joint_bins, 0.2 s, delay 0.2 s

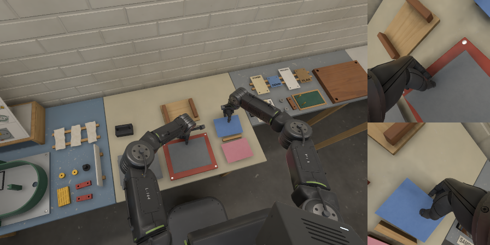R joints 69 32 -90 55 80 -68 27, 572 -247 861, -57 2 -82, 82 -3 -57, 19, tips 13 18 104, 13 61 105, 5 37 62, -8 34 55, -18 33 50. L joints 82 9 -118 70 89 -60 66, 500 12 861, -57 1 -82, -82 -4 57, 0, tips 13 -30 105, 14 -44 106, 6 -37 56, -8 -35 50, -18 -34 45. Torso joints 803. Base. Camera 205 153 1830, 38 -15 -91, -26 -96 5

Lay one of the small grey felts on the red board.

128 128 128 129 128 128 128 42 128 132 128 128 124 128 128 128 128 128 128 128 128 128 128 133 131 122 143 111 136 148 0 128 129 129 128 126 129 128 128 128 128 128 128 128 128 128 128 128 128 128
